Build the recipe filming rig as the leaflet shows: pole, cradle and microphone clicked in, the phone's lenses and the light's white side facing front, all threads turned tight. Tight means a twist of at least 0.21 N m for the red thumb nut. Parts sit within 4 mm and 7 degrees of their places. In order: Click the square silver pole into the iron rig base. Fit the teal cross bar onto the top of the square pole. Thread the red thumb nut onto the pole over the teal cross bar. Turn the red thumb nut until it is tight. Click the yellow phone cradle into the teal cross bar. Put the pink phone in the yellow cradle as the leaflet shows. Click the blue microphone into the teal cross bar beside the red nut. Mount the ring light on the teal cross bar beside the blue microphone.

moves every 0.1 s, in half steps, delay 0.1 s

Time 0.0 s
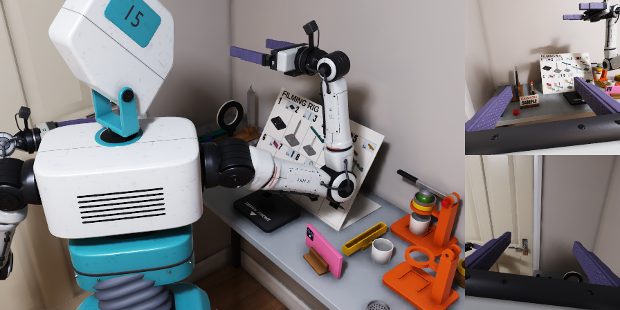C532 R512623580431507572572511568128e564692518 L410677570590507543543486411128e347728491

hold
R500494500 L500494500
R500480500e500480500 L500480500e499482502
R500464500e500464500 L500464500e500464500
R500456500e500456500 L500454500e500456500
R500458500e500456500 L500456500e500456500
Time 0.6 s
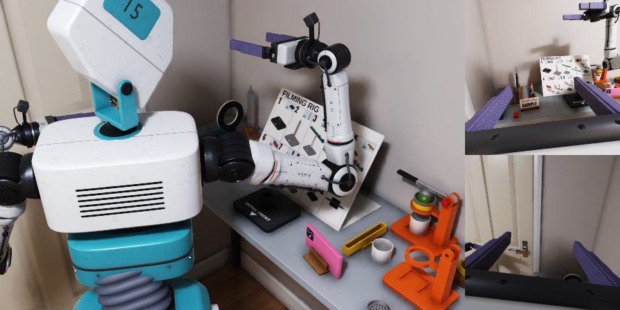C532 R512617580431507572572511568128e565688518 L410672570590507543543486411128e347724491

R500464500e496464501 L500464500e502460494
R500480500e496480501 L500480500e502476492
hold
hold
hold
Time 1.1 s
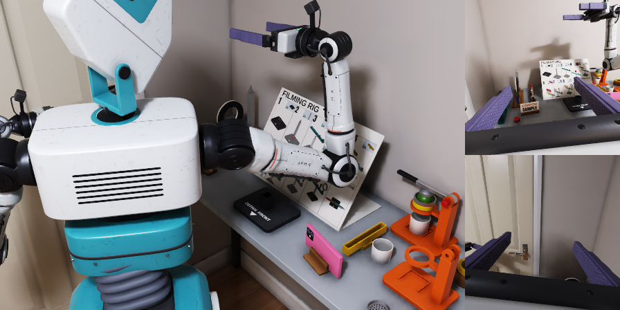C532 R512612580431507572572511568128e564680518 L410665570590507543543486411128e347716491

hold
L500500500
B500500498
B499500493
B499500486
B498500478
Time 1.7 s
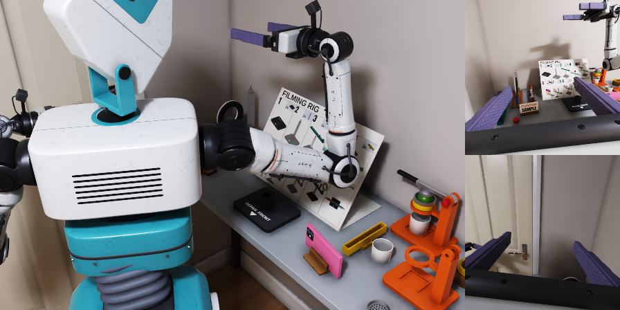C532 R514611579432507573573511567128e565680516 L412665570591507541542486410128e347716492

R503500499 B498500471
B497500464
B497500457
B496500451
L502500501 B496500446
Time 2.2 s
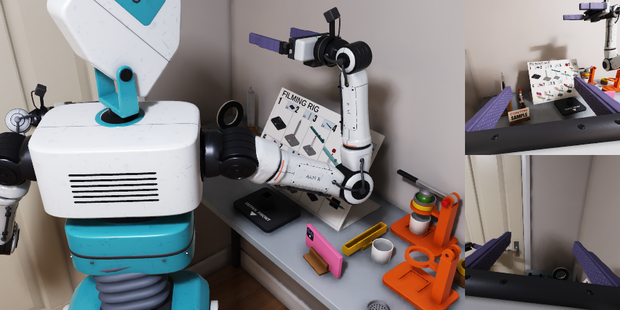C532 R528611566442507581581511557128e569680500 L425665572595507529530486406128e351716501

B496501441
B495501435
R500500500 B495500431
B494500427
R503500499 B494500424
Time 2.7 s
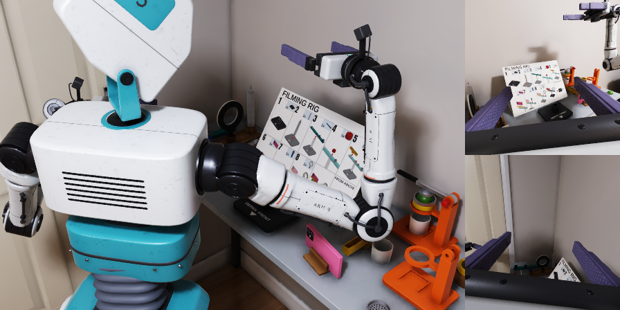C532 R550611537466507594594511533128e572680459 L453665569600507502503486401128e363716523

B494501421
B494501419
L500500500 B494500418
B494500417
B494501417
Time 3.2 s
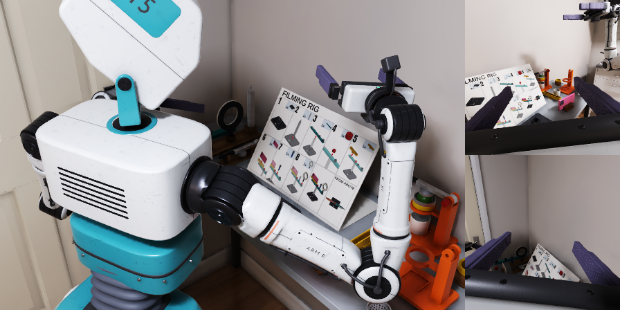C532 R564611501493507600599511506128e565680425 L480665559596507475476486404128e378716538

B494501417
B494500418
B494500420
B494500423
B494501425
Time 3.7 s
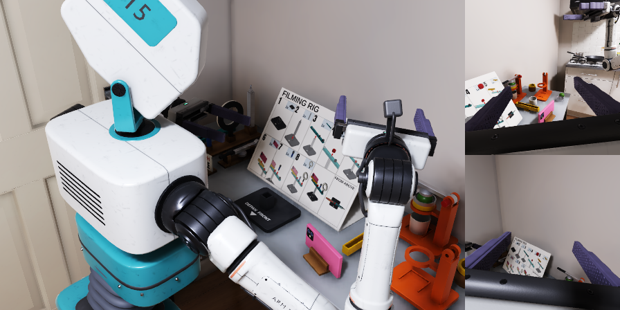C532 R567611458524507597596511475128e544680385 L505665539584507446447486416128e402716550

B494501429
B495500433
B495500438
L500500500 B496500443
B496500449
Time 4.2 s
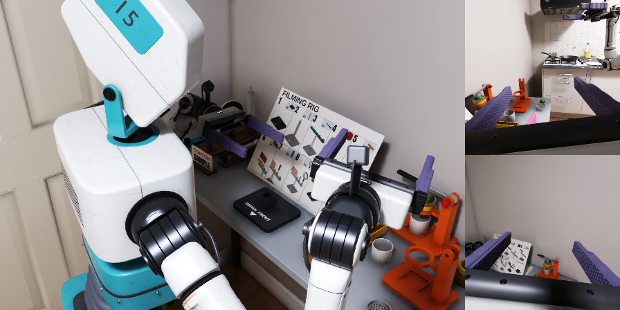C532 R559611423548507587587511452128e518680358 L520665518567507427428486432128e424716555

B497500455
R501500503 L499500502 B497500461
B498500468
B498500475
B498500482
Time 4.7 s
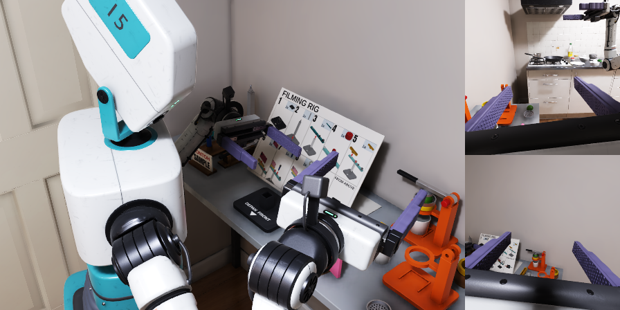C532 R551611405561507579578511439128e498680345 L526665504556507417418486444128e438716555

B499500489
R501500503 L499500502
hold
hold
R498500499
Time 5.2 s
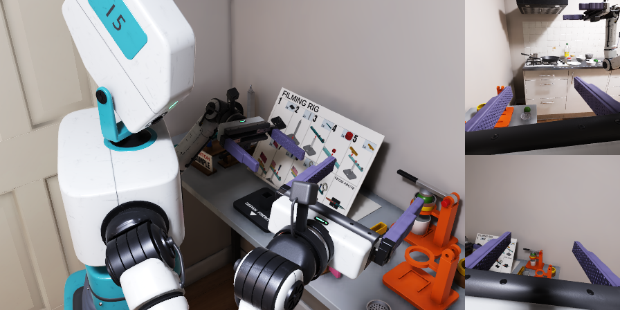C532 R549611402563507577577511437128e494680343 L527665502553507416417486446128e441716555

hold
hold
L499500502
L497502516
L495506534
L493508553500498500500
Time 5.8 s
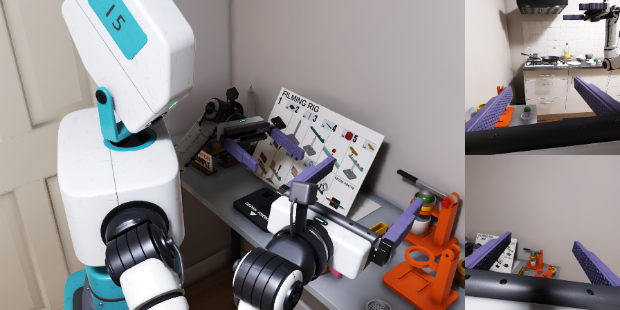C532 R549611402563507577577511437128e494680343 L527665503554507416417486446128e440716555

L492510571502496501500
L490512589506488502500
L489516606507482504460e463488524
L487514618509476505460e461488523
L487514624512470508460e458484524
